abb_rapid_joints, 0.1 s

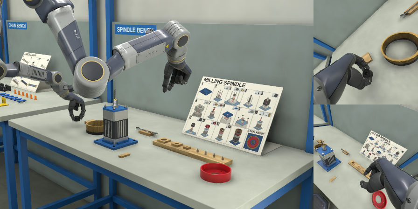R joints 78 41 -57 88 69 -83 -20, 466 -348 1151, -9 33 -94, 97 26 0, 9, tips 15 30 124, 15 65 126, 6 43 74, -10 40 66, -21 39 60. L joints 59 26 -62 57 30 -35 -11, 532 334 901, -1 0 -100, -100 0 1, 24, tips 15 -26 124, 23 -65 125, 6 -66 125, -10 -43 56, -22 -42 51. Torso joints 842. Base. Camera -478 -1222 1382, 70 68 -22, 70 -71 1
T_ROB_R: MoveAbsJ [77.9,40.9,-57.2,87.6,68.8,-83.0,-20.0], vmax, fine, tool0;
T_ROB_R: g_MoveTo 9.2;
T_ROB_R: Set_thumb [15.1,29.8,124.4];
T_ROB_R: Set_index [15.2,64.7,125.9];
T_ROB_R: Set_middle [6.3,43.3,73.8];
T_ROB_R: Set_ring [-9.8,40.3,66.1];
T_ROB_R: Set_little [-21.5,38.9,59.7];
T_ROB_L: MoveAbsJ [58.5,25.5,-62.4,57.2,30.4,-34.8,-10.8], vmax, fine, tool0;
T_ROB_L: g_MoveTo 24.4;
T_ROB_L: Set_thumb [15.5,-25.9,124.4];
T_ROB_L: Set_index [23.4,-64.9,125.2];
T_ROB_L: Set_middle [5.7,-65.7,125.2];
T_ROB_L: Set_ring [-10.0,-43.0,56.0];
T_ROB_L: Set_little [-21.7,-41.8,50.8];
Set_torso [842.5];
Set_base [0.0,0.0,0.0];

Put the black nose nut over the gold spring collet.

T_ROB_R: MoveAbsJ [77.9,40.8,-57.3,87.6,68.7,-83.0,-20.0], vmax, fine, tool0;
T_ROB_R: g_MoveTo 9.4;
T_ROB_R: Set_thumb [15.5,29.8,124.5];
T_ROB_R: Set_index [15.0,64.6,125.8];
T_ROB_R: Set_middle [6.2,43.9,73.4];
T_ROB_R: Set_ring [-9.9,40.5,65.7];
T_ROB_R: Set_little [-21.1,39.4,59.3];
T_ROB_L: MoveAbsJ [59.2,25.8,-63.5,57.4,30.5,-34.8,-10.3], vmax, fine, tool0;
T_ROB_L: g_MoveTo 9.8;
T_ROB_L: Set_thumb [16.4,-38.9,121.4];
T_ROB_L: Set_index [22.5,-58.9,123.5];
T_ROB_L: Set_middle [5.8,-59.1,123.4];
T_ROB_L: Set_ring [-10.1,-43.2,55.8];
T_ROB_L: Set_little [-21.0,-41.0,51.4];
